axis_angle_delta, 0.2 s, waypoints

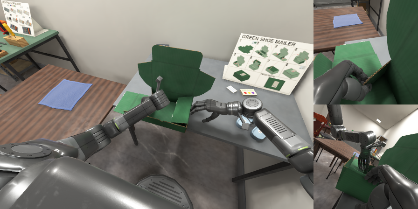R 468 -50 79, -12 50 -86, 3 87 50, 65, tips 15 7 124, 20 87 126, 4 87 126, -13 87 122, -27 89 109. L 501 216 36, 53 -13 -84, 11 -97 22, 0, tips 20 -44 123, 20 -57 125, 5 -56 125, -12 -46 119, -28 -53 109. Base. Head 20 51. Camera 69 24 625, 58 22 -79, 35 -94 -1

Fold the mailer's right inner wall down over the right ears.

right position: -0.1 -0.6 0.3; rotation: -1.00 0.04 -0.06 5.7; gripper: 5.9; thumb: 0.0 0.0 0.0; index: -0.2 -1.1 0.0; middle: 0.0 0.0 0.0; ring: 0.0 0.1 0.0; little: 0.0 -0.1 0.0
left position: -0.2 -0.3 -1.1; rotation: -0.75 0.45 -0.49 1.4; thumb: 0.1 -3.6 -2.3; index: 0.0 2.3 -1.1; middle: 0.0 1.3 -0.6; ring: 0.0 0.0 0.0; little: 0.0 0.0 0.0
base: 0.0 0.0 0.0
head: 0.1 -0.1
